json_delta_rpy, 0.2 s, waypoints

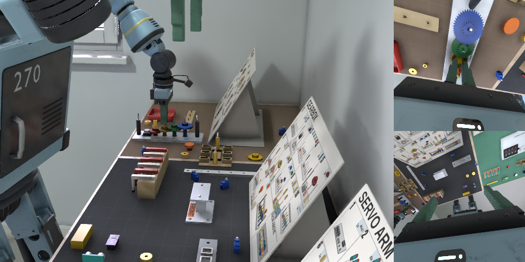R 430 -43 479, 0 0 -100, 0 -100 0, 110. L 176 592 69, -1 0 -100, 14 -99 0, 12. Base. Camera 650 -871 600, -22 91 -35, 97 24 0

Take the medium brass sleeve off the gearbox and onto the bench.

{"right": {"position": {"x": -0.2, "y": 0.2, "z": -0.3}}, "left": {"position": {"x": 0.0, "y": 0.0, "z": 7.0}, "rotation": {"roll": 0.1, "pitch": 0.0, "yaw": 0.1}, "grip": 0.00}}
